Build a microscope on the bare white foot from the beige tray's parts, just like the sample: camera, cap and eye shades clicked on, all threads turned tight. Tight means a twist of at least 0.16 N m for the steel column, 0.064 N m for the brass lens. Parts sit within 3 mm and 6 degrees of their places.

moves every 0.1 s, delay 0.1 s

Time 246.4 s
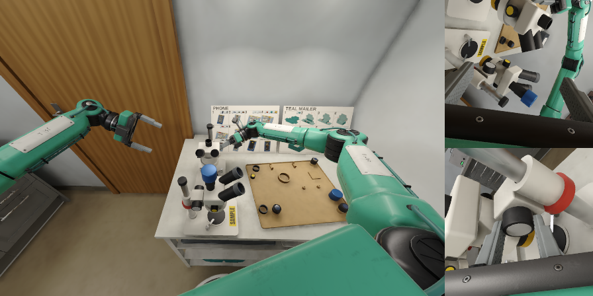C543 R492630388412536468501568573037e601582339 L436593360587550497549416525110e362572272

hold
hold
hold
R501498499
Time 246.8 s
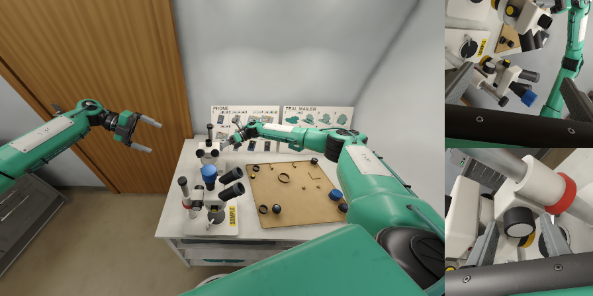C543 R492630388412536468501568573053e601582340 L436593361587550497549416525110e362572272

R507496501
R513494504
R516493505
R514493504
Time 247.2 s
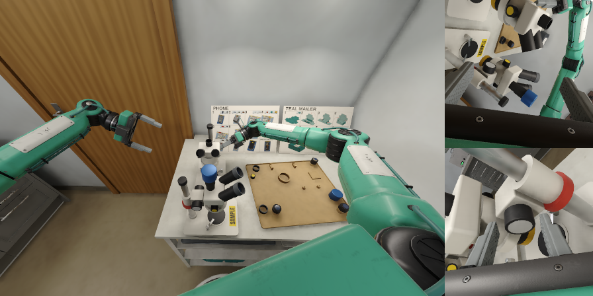C543 R495629389412536468502568573053e602581339 L436593361587550497549416525110e362572272

R509495502
hold
hold
hold
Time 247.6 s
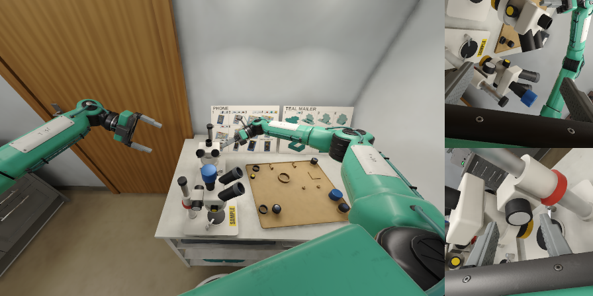C543 R498627390412536468502568573053e604580338 L436593361587550497549416525110e362572272

R510497500502499498488
R520497501504498494500
R521502498506497490500
R517508493508496487500
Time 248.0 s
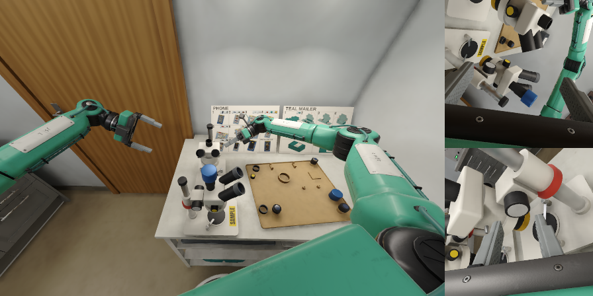C543 R504627391415542468504565576041e606578338 L436593360587550497549416525110e362572272

R514510491509495485500
R513511491510495484500
R513511491510495484500
R514511491509494485500e497481504
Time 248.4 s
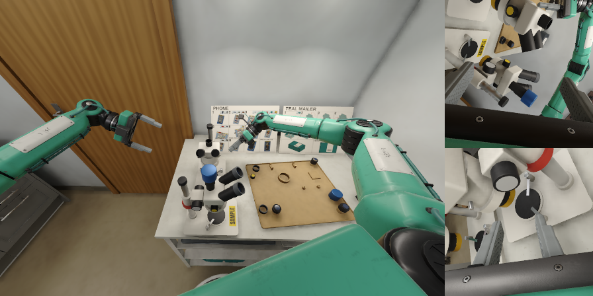C543 R510632388429564470511552585041e609572337 L436593361587550497549416525110e362572272

R514510491508494485500e496482504
R514510491508494484500
R514510491509494484500
R514509492509494484500
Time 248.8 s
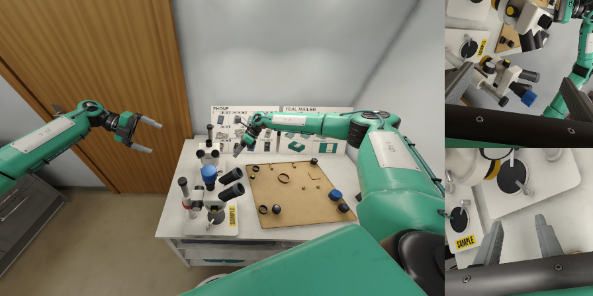C543 R516638384448581474514538591041e610564338 L436593361587550497549416525110e362572272

R515509492508494484500
R515509492507493484500
R514509491507493484500
R514509491507493484500
